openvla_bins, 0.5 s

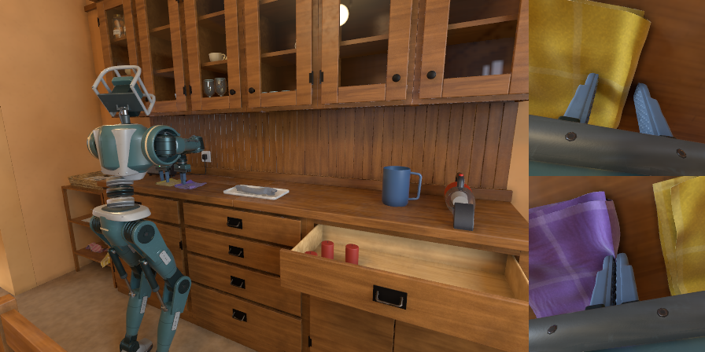R -526 42 1879, 3 98 20, -84 -9 54, 3. L -683 31 1983, 7 98 18, -85 -4 53, 43. Base. Camera 599, -3 -98 -20

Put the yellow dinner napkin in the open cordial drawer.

128 128 128 128 128 128 3 131 128 126 128 129 127 57 128 128 128
